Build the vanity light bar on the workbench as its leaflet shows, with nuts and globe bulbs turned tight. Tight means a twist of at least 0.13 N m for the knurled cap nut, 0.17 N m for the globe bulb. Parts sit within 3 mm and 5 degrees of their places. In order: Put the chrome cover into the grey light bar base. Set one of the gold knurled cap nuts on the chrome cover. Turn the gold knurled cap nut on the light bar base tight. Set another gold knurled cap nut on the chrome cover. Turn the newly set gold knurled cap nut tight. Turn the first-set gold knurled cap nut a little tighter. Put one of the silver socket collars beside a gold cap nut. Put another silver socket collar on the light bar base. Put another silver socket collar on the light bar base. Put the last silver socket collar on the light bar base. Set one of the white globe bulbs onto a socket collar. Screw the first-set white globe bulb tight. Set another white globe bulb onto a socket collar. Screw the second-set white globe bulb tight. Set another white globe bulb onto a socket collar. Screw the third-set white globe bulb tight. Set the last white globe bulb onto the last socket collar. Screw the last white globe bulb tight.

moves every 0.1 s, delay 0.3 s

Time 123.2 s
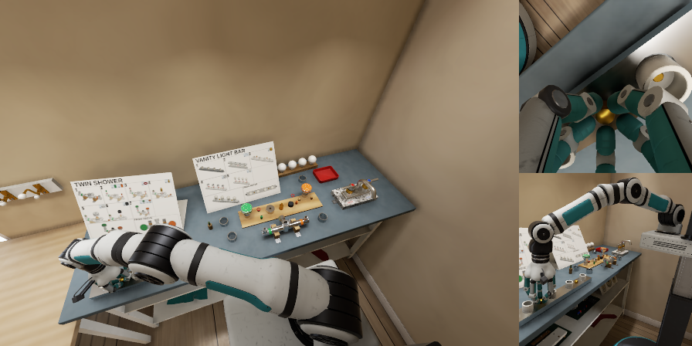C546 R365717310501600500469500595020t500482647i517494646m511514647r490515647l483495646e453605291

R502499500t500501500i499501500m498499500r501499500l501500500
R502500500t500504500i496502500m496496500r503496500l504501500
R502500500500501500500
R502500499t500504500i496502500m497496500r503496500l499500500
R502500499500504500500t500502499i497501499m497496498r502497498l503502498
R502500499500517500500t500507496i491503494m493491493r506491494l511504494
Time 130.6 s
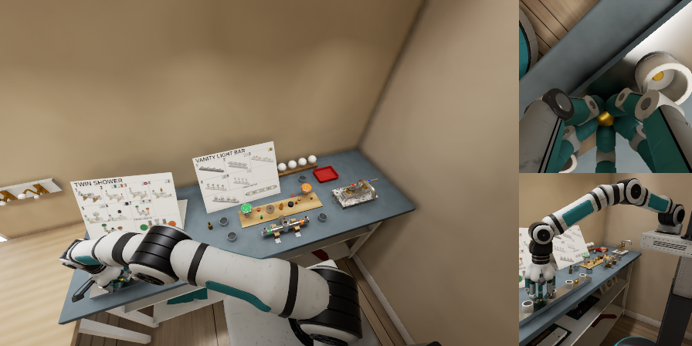C546 R365717310501600500483500599013t500485646i513494646m509511646r492512647l486496646e453606291

R501500500500538500500i489512492m485490490l518498491
R501499500501538500500i489513492r503482490l518495491
R502499499501535500500i491514493m483493491r501481490l520493490
R502500499500522500500i493515493r500480490l520492490
R502500499500509500500i492516493m482495491r499480490l520490489
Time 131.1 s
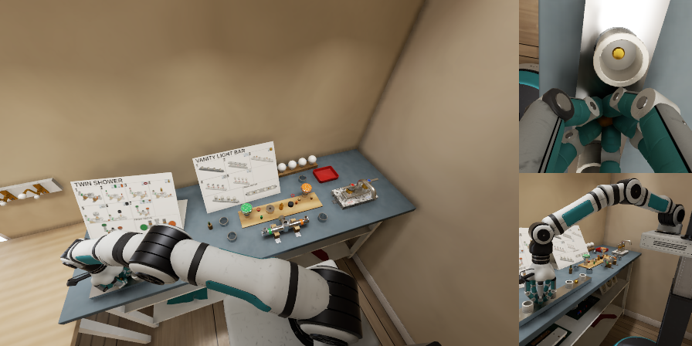C546 R365717310500600500550500587012t500486646i510491644m511507645r497514645l486501646e453606291

R502501499
Ri493514494m484496493r499481491l521489489
R501500499500500500500t500505497i491502494m496492494r508493494l511506493
Ri489501494m496490494r509493494l512506493
Rt500506496i488501493m496489493r510492493l513507492
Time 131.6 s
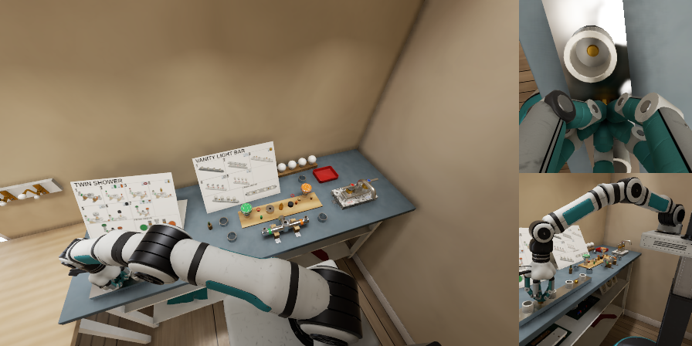C546 R365716310500600500571500571005t500490644i511499644m504509644r491507644l489494645e453605291

Rt500507496i487502492m495488492r511491492l514507491
R502499499
hold
hold
hold
hold
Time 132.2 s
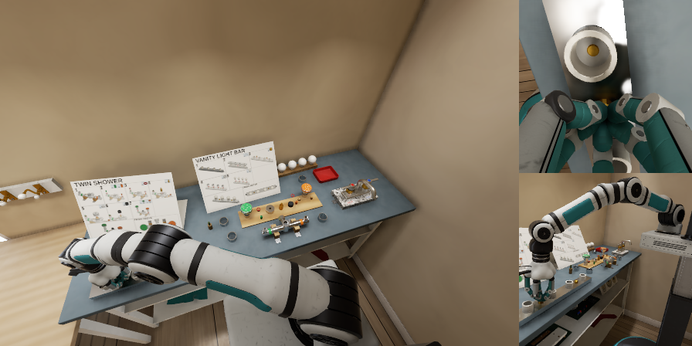C546 R365716310500600500571500570004t500490644i511499644m504509644r492507644l489495645e453604291

hold
Rl513507491
Rm495488492
hold
R501500499t500505496i489501493m496489493l511507492
R501503499500500500500t500500499i495499497m501495497r506497497l504504496
R501505499t500493502i504497501m506503502r501505501l495502501
Rt500491503i507496503m508506503r499508503l491500503
Rr498508503l492500503
Rr497509504
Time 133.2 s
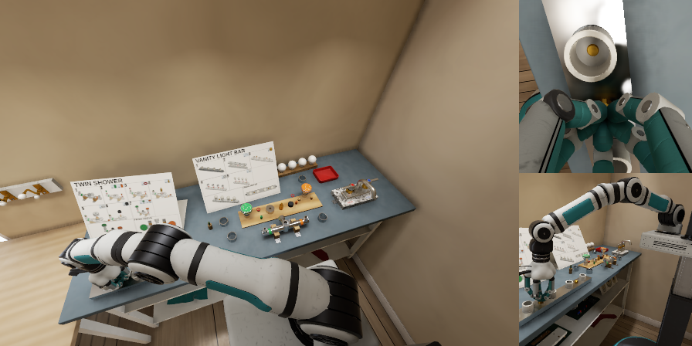C546 R365716310500600500571500570005t500489644i511498644m505509643r492507644l489495644e453604291

R501503500r496510504
R502501500m500501500r496510505
R503495500r495511505l500499500
R503483501
R512475504500497500500t500501500l501500500
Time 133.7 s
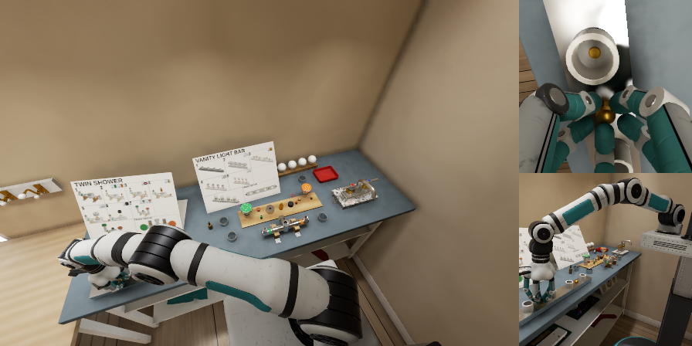C546 R365716310500600500571500570019t500481646i518495647m512515646r491511644l481495647e453605291

R528474508500490500500r500498500
R542480512500484500500m499500500r501496498l501500499
R547486514500480500500r502495498
R549491514500478500500i500499500
R549493514500477500500
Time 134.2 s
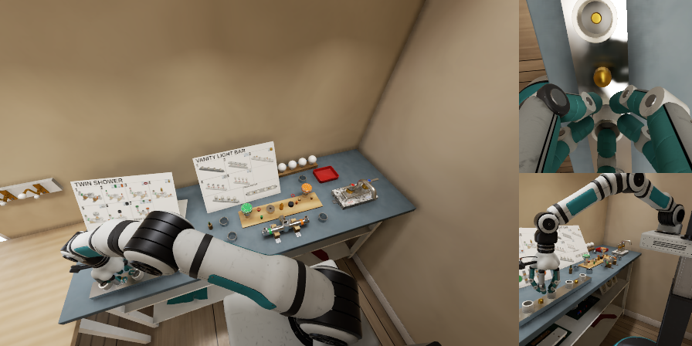C546 R373707313500600500564500577024t500481646i518495647m511515646r487519648l482495647e457593292

R549493515500476499500
R549493515500476499500
R549495514500477500500
R549499514500477500500
R542510512500477499500
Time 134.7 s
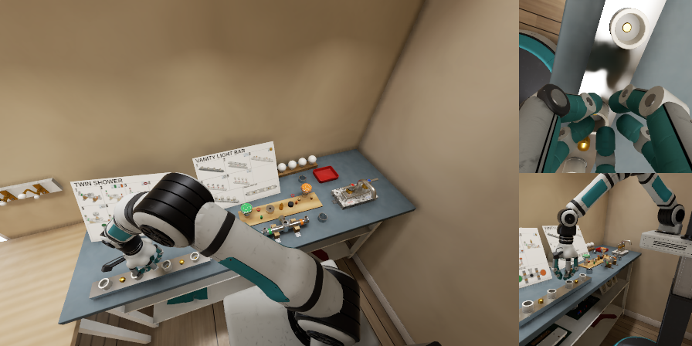C546 R399703321500600500525500597021t500482646i518494647m511515646r489515646l482495646e469572296

R528525508500477499500
R514532504500478499500
R506529501500481500500
R502519500501487500500
R502507499501494500500
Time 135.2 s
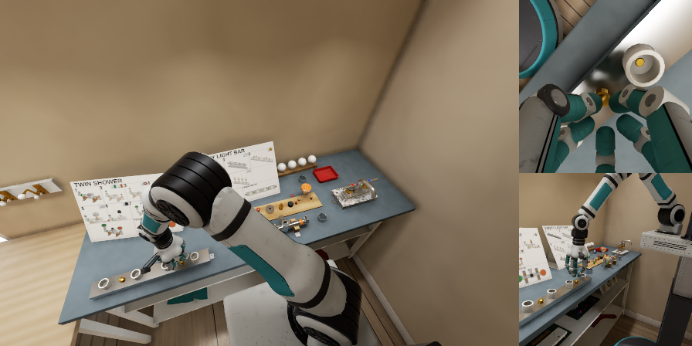C546 R419710327500600500482500598021t500482646i518494647m511515646r489515646l482495646e476565301

Rl499500501
hold
hold
R501501500t500503500i497501500m499498500r502498500l501501501
Rt500505500i495502499m498496500r503496500l503502500
R501501500500501500500i495502499m498496500l504502500
